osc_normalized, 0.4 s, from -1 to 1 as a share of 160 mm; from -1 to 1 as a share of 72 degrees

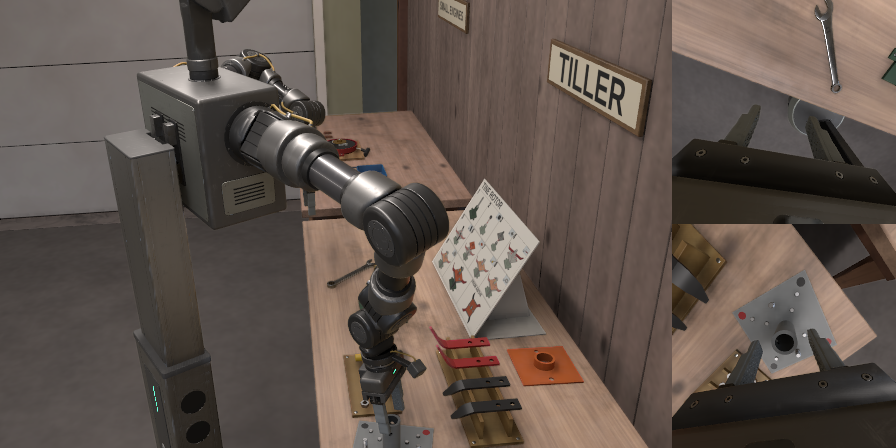R 143 -523 916, 9 -15 -99, -86 -50 0, 64. L 440 260 1021, 0 -1 -100, -35 -93 0, 64. Base. Camera -485 -1333 1808, 49 77 -42, 83 -55 -4

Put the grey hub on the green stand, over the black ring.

[0.004, 0.001, -0.197, 0.000, 0.000, 0.000, -0.17, 0.000, -0.001, 0.000, 0.005, 0.005, 0.000, -0.17, 0.000, 0.000, 0.000]
